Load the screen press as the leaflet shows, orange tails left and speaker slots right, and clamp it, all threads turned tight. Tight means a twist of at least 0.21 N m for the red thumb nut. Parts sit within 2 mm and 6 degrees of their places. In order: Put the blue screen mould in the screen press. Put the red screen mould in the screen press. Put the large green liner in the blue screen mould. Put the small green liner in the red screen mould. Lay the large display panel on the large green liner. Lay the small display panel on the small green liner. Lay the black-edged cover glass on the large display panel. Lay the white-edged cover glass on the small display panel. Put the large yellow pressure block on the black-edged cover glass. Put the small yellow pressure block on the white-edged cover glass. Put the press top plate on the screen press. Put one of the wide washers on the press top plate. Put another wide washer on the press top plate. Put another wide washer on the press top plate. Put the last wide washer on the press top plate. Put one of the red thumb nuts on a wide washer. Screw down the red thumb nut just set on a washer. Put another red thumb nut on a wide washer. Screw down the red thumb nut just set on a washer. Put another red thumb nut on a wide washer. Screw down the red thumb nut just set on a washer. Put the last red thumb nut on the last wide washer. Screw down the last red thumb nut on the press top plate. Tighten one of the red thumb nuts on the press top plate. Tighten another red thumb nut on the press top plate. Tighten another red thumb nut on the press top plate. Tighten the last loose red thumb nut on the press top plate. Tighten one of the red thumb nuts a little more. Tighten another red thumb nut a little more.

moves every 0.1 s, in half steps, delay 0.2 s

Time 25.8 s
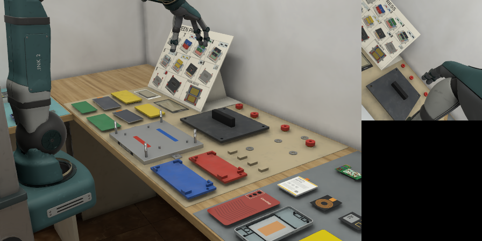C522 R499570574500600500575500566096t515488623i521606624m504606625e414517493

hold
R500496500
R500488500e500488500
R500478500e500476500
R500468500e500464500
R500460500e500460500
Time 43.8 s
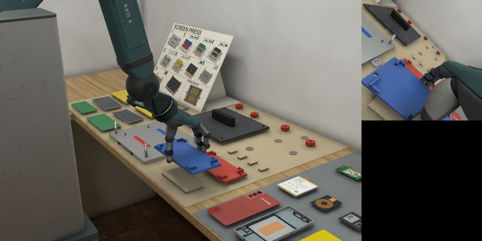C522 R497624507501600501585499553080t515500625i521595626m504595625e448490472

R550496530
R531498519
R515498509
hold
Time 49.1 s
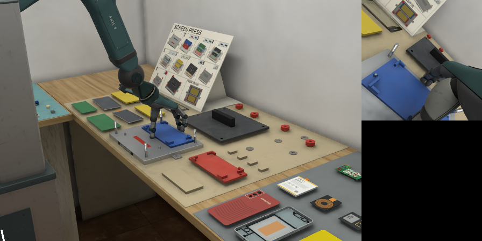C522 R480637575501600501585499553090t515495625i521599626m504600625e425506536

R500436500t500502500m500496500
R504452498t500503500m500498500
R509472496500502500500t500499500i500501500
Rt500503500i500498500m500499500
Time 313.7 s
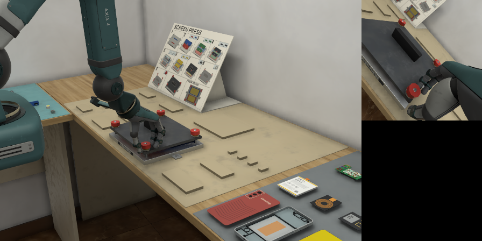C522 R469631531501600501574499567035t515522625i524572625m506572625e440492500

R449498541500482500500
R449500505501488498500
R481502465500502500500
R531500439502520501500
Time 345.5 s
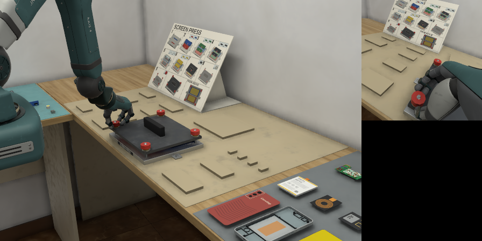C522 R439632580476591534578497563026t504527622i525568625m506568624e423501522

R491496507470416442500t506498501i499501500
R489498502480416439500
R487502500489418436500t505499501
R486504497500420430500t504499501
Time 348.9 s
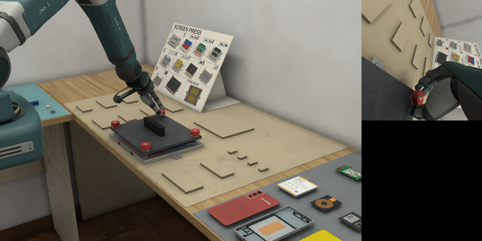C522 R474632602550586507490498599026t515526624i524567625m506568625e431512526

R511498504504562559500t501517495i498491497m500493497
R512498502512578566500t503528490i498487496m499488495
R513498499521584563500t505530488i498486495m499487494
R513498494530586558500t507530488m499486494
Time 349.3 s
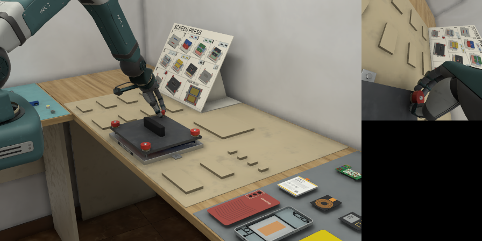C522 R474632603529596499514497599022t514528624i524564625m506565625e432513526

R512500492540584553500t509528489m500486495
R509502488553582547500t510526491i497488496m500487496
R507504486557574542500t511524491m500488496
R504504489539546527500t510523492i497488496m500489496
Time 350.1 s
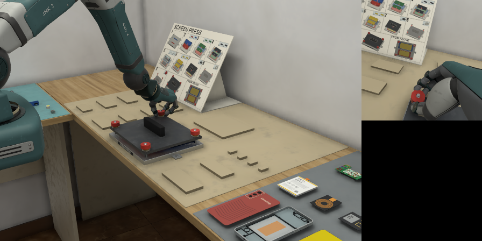C522 R475632602480585549592498540020t514530624i525564626m506566624e436514524

R498494512449438466500t498497499i500504499m500505500
R494494511445422454500
R493496508455416449500i500502500m500500499
R489498507465416444500t500498500i500502500m500499500
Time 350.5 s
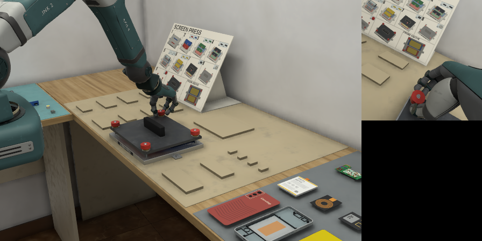C522 R475632602484595526579497561027t513526624i525567625m506568625e436513524

R488500504475416440500t503503501i499496500m501497501
R487502500485418432500
R486506497492426431500m500497501
R491504497497456456500t501499500m500496500
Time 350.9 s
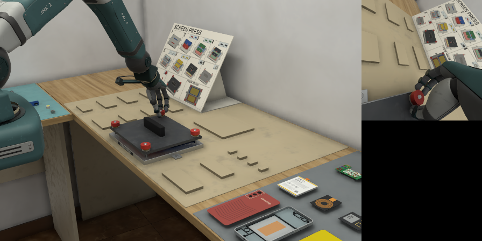C522 R475631602520598498526497597029t513525624i525569625m506568624e433512525

R498502499499492491500t500501500i499500500m500498500
R506500502502530530500t501512497i499495499m500496498
R510498502504562559500t502524493i498490497m499491496
R512498502511578568500i498490497
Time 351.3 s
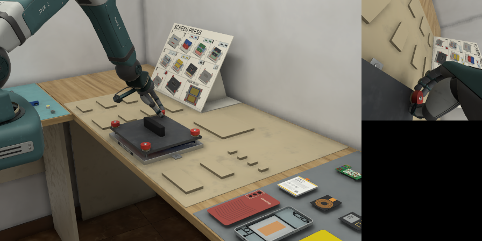C522 R474632602549587506491498600025t515526624i524566625m507565625e431512526

R513498499519584565500i498490497m499489496
R513498494530586558500t507524492i498490497m499488496
R512500490541586551500t511525491i498489497m500486495
R511502487553582547500t514526490i498489496
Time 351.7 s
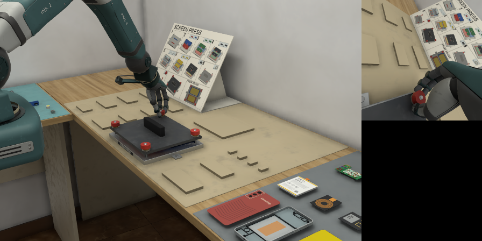C522 R474632603505600500544498590019t509530623i524563624m506566625e434513525

R510504485559576543500t515524492i498490496
R507504488541546528500t515522493i497489496m499487495
R504504495517518511500t509516495i497490497m499491497
R503502499504504501500t502506499i499496499m499497499
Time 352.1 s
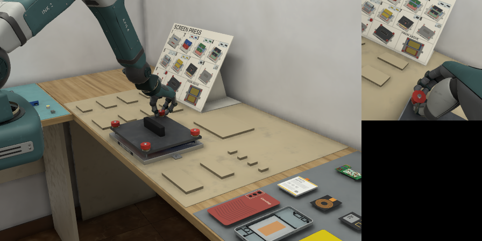C522 R475632602481589541588498547019t510531623i525565625m507566625e436513524

R502500501495494496500t498500500i501501500m500501500
R500498506471468481500t498498500i501503500m500503500
R498496512447438463500t498497499i500504500m500505500
R496496511445422454500
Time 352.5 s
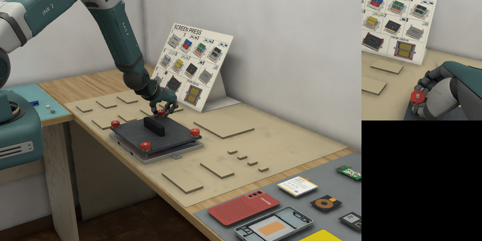C522 R475632602480586547591498542022t510529624i525566626m506566625e436513524

R494496511455416449500m500501500
R491496507467416445500t500499500i500501500m500499500
R489500502475416440500t503498501
R487504500485418432500t505498501
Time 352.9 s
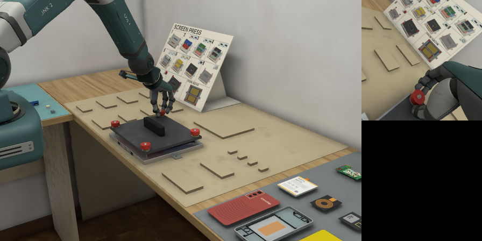C522 R475632602498600505555498583029t509527623i525569626m506570625e434513525

R486506497493426431500t505498501i499500500m500500501
R491504497498454454500
Rm500501500
R500500500
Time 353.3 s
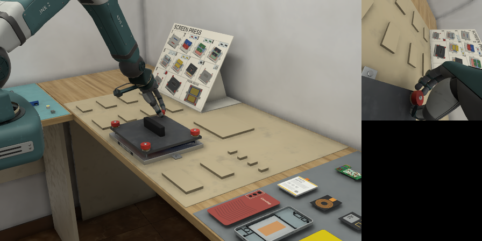C522 R474632602545589504497497600030t513525624i525570626m506569625e431512526

R500498500500500500500t501500500
hold
R500500500t501505500i500494500m500495500
hold
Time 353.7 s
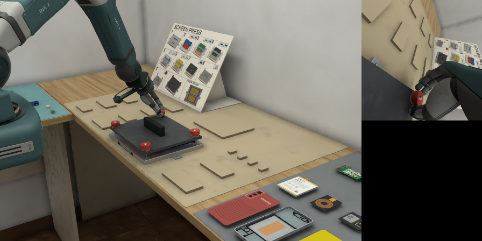C522 R474632602551586507489498599032t514524624i524570626m506570625e431512526

R502502501i500494500m500495500
Rt500499500i500498499m500498500
Rt501511497i499493498m500496498
Rt502523493i498488496m499491496
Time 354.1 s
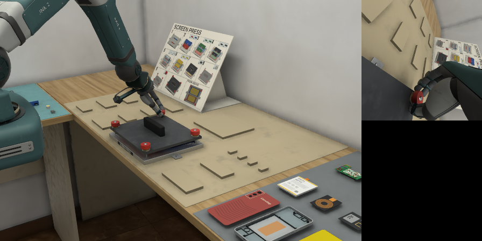C522 R474632603551586507489498599024t515526624i524565626m506565625e431512526

Rt503531488i498484495m499487494
hold
R502498501502506507500i497484495m500486495
R508498503502534535500t502527490i497485495m500487495
R511496504503562561500t502525491i497486495
R514498503511578568500t503523492i498488496m499489496
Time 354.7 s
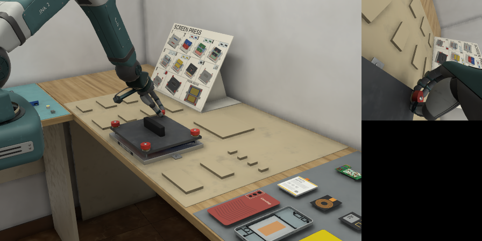C522 R474632602549587506491498600020t516530624i525564625m506565625e431512526

R516498497521584563500t506521493i498491497m499490497
R514498492530586558500t509519494i498493497m500492497
R512500490540586553500t513516496i497493498m500492497
R509502486552582549500t515514497i498493498
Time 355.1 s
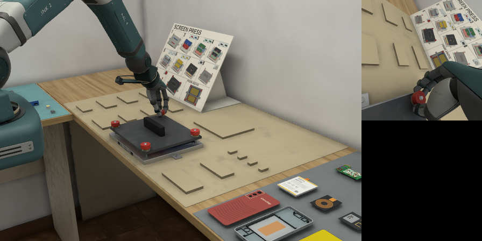C522 R474632603505600500544497590018t507530623i525562625m506565625e434513525

R506504485557574542500t516514497
R503504491541546528500t517514496i498491497
R501504498517518511500t510511497i498492497m499494498
R502502501t502504499i499497499m500497499
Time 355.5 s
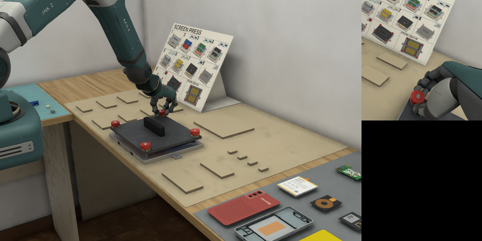C522 R475632602481589541588498547019t509530623i524564626m507564625e436513524

R499500502500500500500t498500500i500501500m500500499
R501500503498498499500t498497500i500503500m500503500
R501500503493492495500t499495500i500504500m500504500
R500498506471468481500
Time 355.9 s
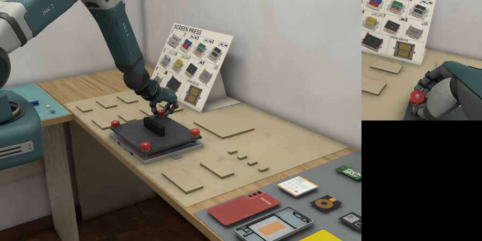C522 R475632602480585548592499540021t510530623i524565626m507565625e436513524

R498496510449438464500m500501500
R496496511446422455500i500502500
R492496510457418450500t502499501
R489498507467416445500t504499501m500501501
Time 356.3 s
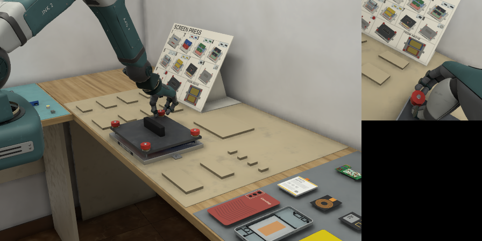C522 R475632602484596525579497561029t509525623i524569626m507569625e436513524

R489500502475416440500t505499501
R487502500485418432500
R486504497492426431500i500499500
R491504497498454454500t501500500
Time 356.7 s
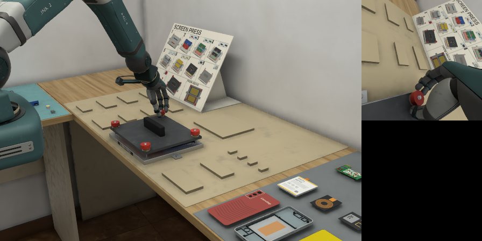C522 R475631603520598498526497597031t512524624i524570626m507570625e433513525

Rt501500500
hold
hold
R501478498500500500500t501499500i500502499m500502499
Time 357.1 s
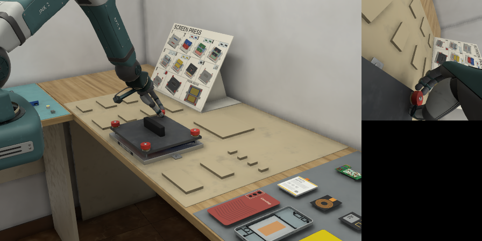C522 R474632602551586507489498599031t514524624i524570626m507570626e431512526

R505460493
R520456469499506502500t500499500m500501500
R537466441497512501500
R549480424499514502500
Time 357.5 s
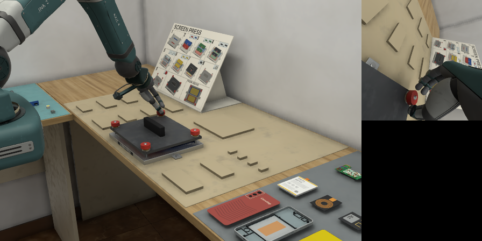C522 R475627602551586507489498599033t515523624i524571625m507571625e430509524

R555494416499518502500
R558500413500518500500
R558500413500518500500
R558498413499520502500
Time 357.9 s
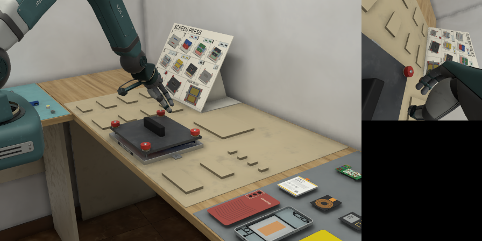C522 R484623587550586501500498600034t515523624i524571625m507571625e434502517

R558500413499520502500
R553504421498516499500
R544510433498514499500
R529524455500510500500
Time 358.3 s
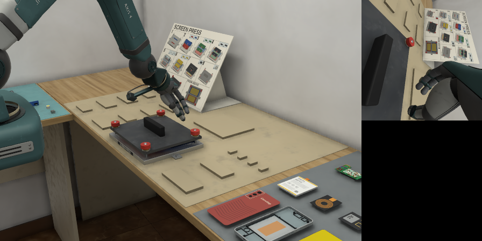C522 R495622568549587494515498599034t515523624i524571625m507571625e440499509

R516538474500506500500
R509538488
R504528495
R501514498
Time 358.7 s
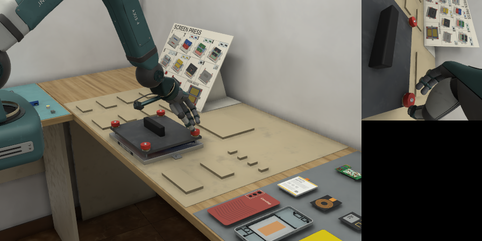C522 R501627558549587490522499598034t515523624i524571625m507571625e445501507

hold
R500502500i500500501
hold
Rt500505500i500496501m500495500
Ri500495500
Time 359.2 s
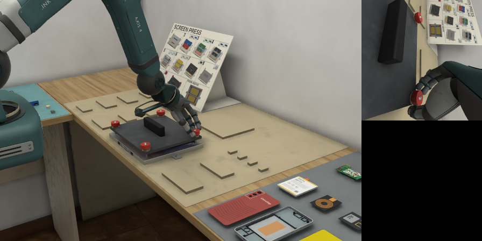C522 R502631557549587490522498597034t515523624i524571625m507571625e447504508

Ri500494500m500495500
R503504499t500504500i500493499m500495500
R503504499500506506500t500504499i500497499m500497499
R507502498510532531500t501517495i499493497m499493496
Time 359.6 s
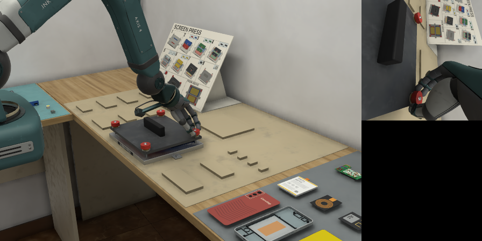C522 R502631558549587490522498597025t515527624i523567626m507566626e447504508

R511500498522562555500t503528490i499488496m499488494
R514498497532578559500
R513498494539582551500t504521493i499490497m500491497
R509500493546584543500t505523492i498488497m500490497
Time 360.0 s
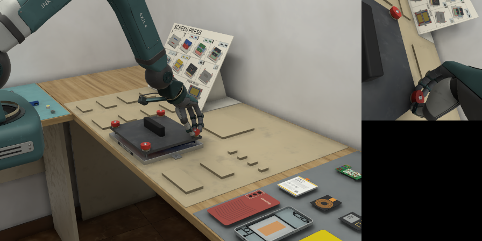C522 R502632557520597490552498585020t514530624i524565625m506564624e447504507

R506502489554586537500t505526490i498487496m499489496
R502504488564582528500
R500506489567574521500t504525490m500491497
R501504492546546513500t504523491m500493498
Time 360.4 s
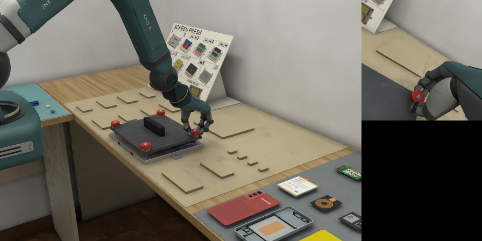C522 R503631557493597525593498536019t514530624i524565625m506563623e450504504

R501502498520518503500t503518494i498491497m500495499
R502502501504502500500t501506499i499497499m499498500
R501500503494494498500t500499500i500501500m500501500
R501498509467466492500t500498500i500504500m500503500
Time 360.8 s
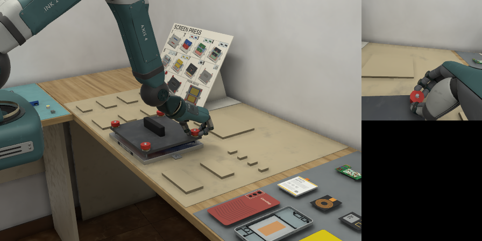C522 R503632556497585552600499508020t514529624i524565625m506562623e452506504

R501494515440436482500t500497500i500504500m500504500
R499494515435420474500
R496496511442416468500m500502500
R493498508451416460500i500501500
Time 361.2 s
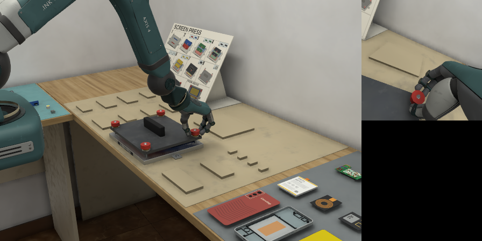C522 R503631557494597522592497540027t515526624i524568625m506566623e450504504

R489500507458416452500t501505500i500495500m501499502
R488502504464418442500m501499502
R487504501472426438500i500495500
R491504501483456460500t500499500i500498499m500501500
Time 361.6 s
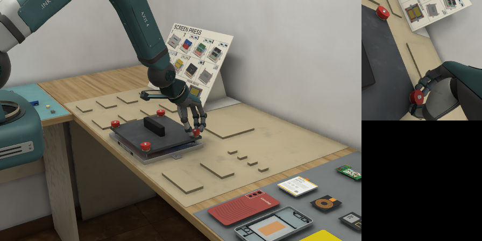C522 R503631557524597490548497587025t515527624i524567626m506566624e448503506

R498504499496490492500t500511497i499493498m500495498
R507502498510530529500t501523492i498488496m499490496
R511500498522562555500t502532487i498484495m499486494
R514500497533578559500t503527490i498486496m499488496
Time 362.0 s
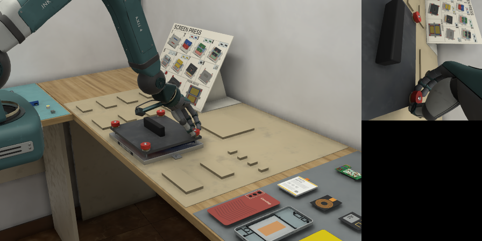C522 R502631558545589490527498596022t516528624i524565625m506565624e447504508

R513500494540584553500t503528490m500488496
R509500493545586545500t505529489i497486495
R508502490553584537500t505527489
R504506489564582528500t506525491i497487496m500490497
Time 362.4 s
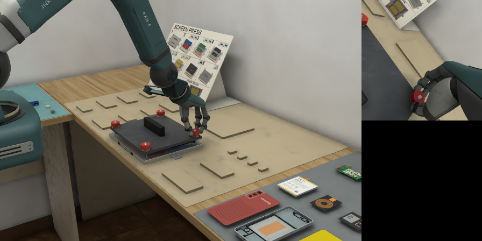C522 R502631557501600502576498564019t513530624i525564625m506564624e448503506

R501506485569574521500t506523492i497488496m500492498
R502506490546546513500t507522492
R501504496519518505500t505516495i498491497m500494498
Rt502505499i500497499m500498499
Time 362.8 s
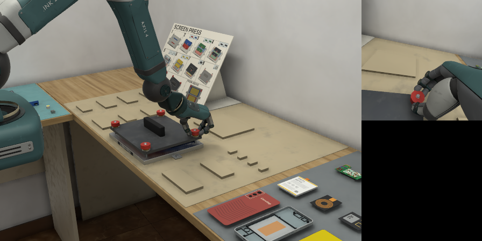C522 R502631556496588548599498512019t512530623i524565626m507564624e451505504

R501502503494494498500t500499500i500501500m500501500
R502498507465466491500t500497500i500503500m500503500
R501496513440436482500t500496500i500504500m500505500
R500496513435422474500
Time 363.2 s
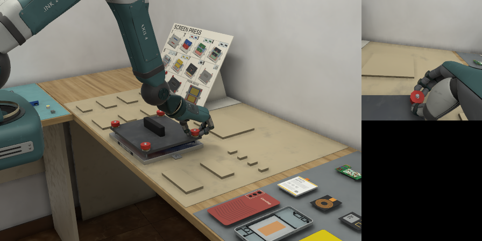C522 R503632556495588547599498513022t512528624i525566626m507565624e452506504

R498494512442416468500i500502500
R494496511451416460500t501499500i500502500m500499500
R489500507458416452500t502499500i500501500m500499501
R488504504464418442500m500500502
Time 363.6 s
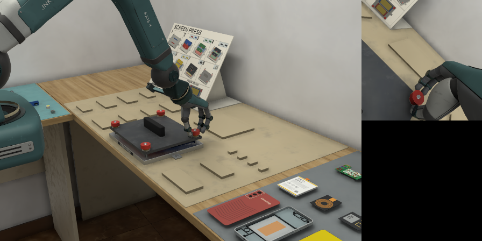C522 R503631557503600500574498567030t512525624i524569626m507569624e449503505

R487506501472426438500t502499501i499500500
R489504500484454458500m500501501
hold
Ri501498500
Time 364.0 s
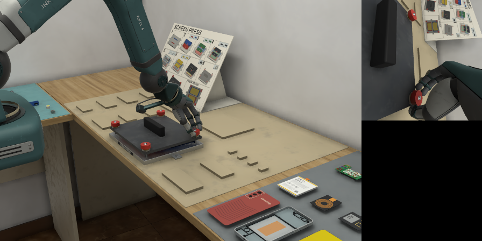C522 R502631558547588490525498597032t514524624i523571626m507569625e447504508

hold
Rt500506500i501493500m500494500
hold
R499504497t500506500i500493500m500494500
Rt501506499i499497499m499498499
